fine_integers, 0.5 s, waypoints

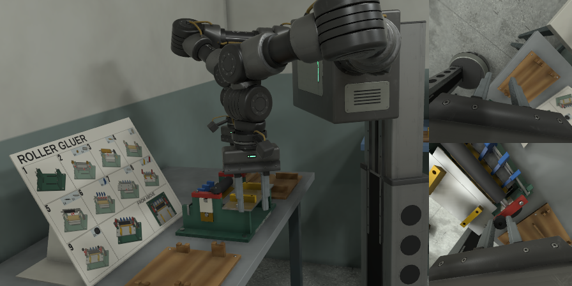R 327 -89 137, 0 0 -100, 53 -85 0, 25. L 389 401 187, 0 0 -100, 100 -9 0, 38. Base. Camera 571 1337 527, -12 -97 -21, -99 13 -7
32736,-8868,13722,-30180,-8692,11,2530,38923,40100,18727,-23125,-21226,-59,3813,0,0,0

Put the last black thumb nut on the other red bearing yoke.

32855,-8890,13604,-30764,6732,-14,1529,38969,40090,18715,-23119,-21219,-54,3813,1,0,2
